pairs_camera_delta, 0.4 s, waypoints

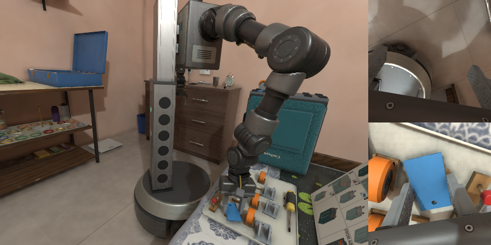R 171 306 589, -6 96 29, -100 -7 1, 45. L -45 -178 1539, -6 96 29, 94 -3 33, 110. Base. Camera 959, 6 -95 -29

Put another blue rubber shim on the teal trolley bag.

R: position x=+1 y=-16 z=-5 grip=-10 | L: position x=+0 y=+0 z=+0 | base forward=+0 left=+0 turn_left=+0.0
